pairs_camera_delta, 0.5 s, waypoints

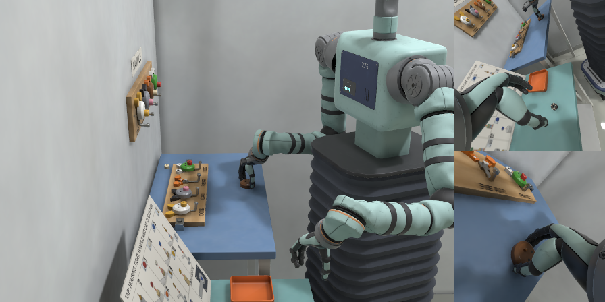R 70 107 1866, 1 93 37, -43 -33 84, 45, tips 13 9 105, 20 66 105, 6 67 105. L 191 267 1239, 1 93 36, 66 26 -70, 61, tips 13 -2 105, 20 -76 106, 6 -76 106. Base. Camera 1639, -1 -93 -37

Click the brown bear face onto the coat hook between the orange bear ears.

R: position x=-10 y=-52 z=-21 rotation rx=+0.0 ry=-6.4 rz=-2.7 grip=-15 thumb thumb_x=+1 thumb_y=+15 thumb_z=-2 index index_x=-1 index_y=-9 index_z=-1 middle middle_x=-1 middle_y=-7 middle_z=-1 | L: position x=+0 y=+0 z=+0 grip=-1 thumb thumb_x=+0 thumb_y=+0 thumb_z=+0 index index_x=+0 index_y=+1 index_z=+0 middle middle_x=+0 middle_y=+0 middle_z=+0 | base forward=+0 left=+0 turn_left=+0.0
